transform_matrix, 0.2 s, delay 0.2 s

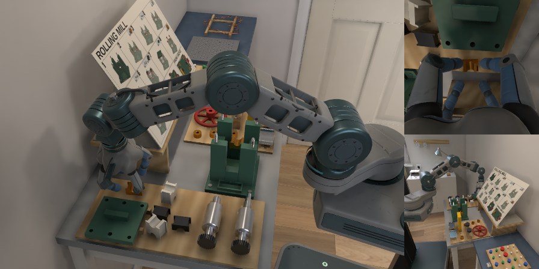R 629 238 66, 3 -24 -97, 86 -49 15, 55, tips 0 -37 158, 37 0 157, 0 37 157, -37 0 157. Base. Camera 156 875 849, 30 -71 -63, -92 -39 0
matrix: 0.515 0.857 0.033 0.629 0.836 -0.493 -0.241 0.238 -0.190 0.152 -0.970 0.066; gripper: 0.055; thumb: 0.000 -0.037 0.158; index: 0.037 0.000 0.157; middle: 0.000 0.037 0.157; ring: -0.037 0.000 0.157
base: 0.000 0.000 0.000

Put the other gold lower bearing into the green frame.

matrix: 0.515 0.857 0.036 0.629 0.838 -0.494 -0.231 0.237 -0.180 0.149 -0.972 0.062
